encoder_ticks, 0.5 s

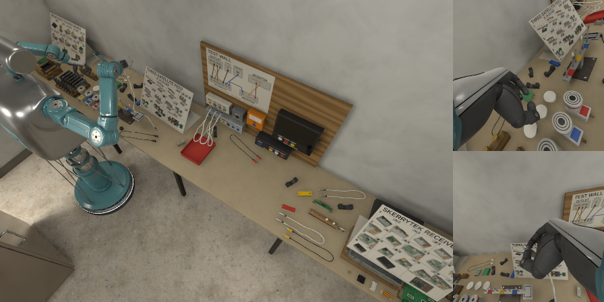R joints 93 91 -40 111 114 -78 64, 383 -345 566, 16 75 -64, 96 -27 -7, 0, tips 17 36 105, 19 56 108, 6 45 62. L joints 82 71 -93 124 72 -41 35, 415 206 198, -13 -23 -97, -88 47 1, 10, tips 18 -29 106, 17 -66 108, 7 -43 74. Torso joints 365. Base. Camera -188 -1362 1418, 45 30 -84, 56 -83 1
3102,3080,1595,3308,3346,1164,2781,0,17,36,105,19,56,108,6,45,62,2987,2858,988,3461,2865,1580,2442,10,18,-29,106,17,-66,108,7,-43,74,365,0,0,2048

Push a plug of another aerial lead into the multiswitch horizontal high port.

3102,3177,1657,3456,3088,1203,3097,0,20,53,96,23,38,95,6,45,62,2987,2858,988,3461,2864,1579,2442,11,18,-29,107,17,-65,108,7,-43,75,365,0,0,2048
